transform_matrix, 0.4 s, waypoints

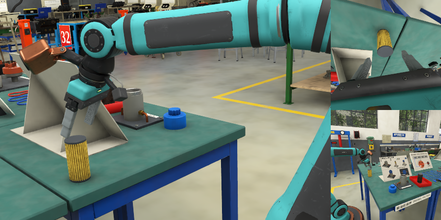R 432 173 139, 39 18 -90, -43 90 0, 86. Base. Camera -379 616 423, 72 -64 -28, -67 -74 -6
matrix: -0.815 -0.428 0.391 0.432 -0.388 0.904 0.181 0.173 -0.431 -0.004 -0.902 0.139; gripper: 0.086
base: 0.000 0.000 0.000

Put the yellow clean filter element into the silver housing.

matrix: -0.816 -0.428 0.390 0.444 -0.388 0.904 0.181 0.178 -0.429 -0.003 -0.903 0.103; gripper: 0.046
